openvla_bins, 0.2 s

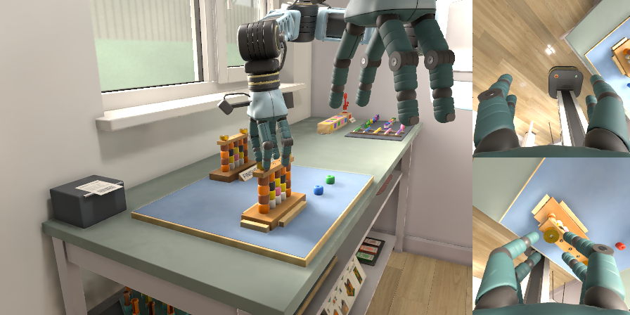R 69 0 712, 12 95 28, -23 -24 94, 35, tips 19 -26 131, 19 25 131, -19 25 131, -19 -25 131. L 155 -59 384, 4 96 26, -23 -24 94, 112, tips 19 66 131, 19 -66 131, -19 -66 131, -19 66 131. Base. Camera 337, -4 -97 -26

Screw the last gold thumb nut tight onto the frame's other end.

125 127 133 125 48 106 80 128 128 128 128 128 128 128 128 128 128 128 128 128 128 128 128 128 128 255 128 128 128 128 128 128 128 128 128 128 128 128 128 128 128
